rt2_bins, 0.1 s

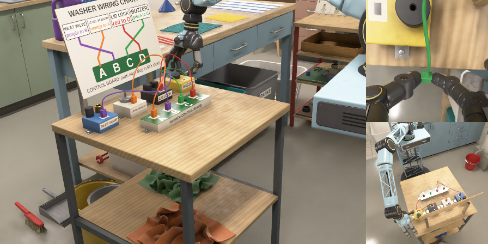R 899 -323 31, 7 18 -98, 100 -6 6, 13, tips 0 -20 176, 30 96 176, 0 16 178, -30 96 176. Base. Camera -129 1140 619, 53 -74 -41, -82 -57 -5

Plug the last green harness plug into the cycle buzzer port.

0 126 129 134 133 123 115 255 128 129 128 128 127 128 128 127 127 128 127 128 128 128 128
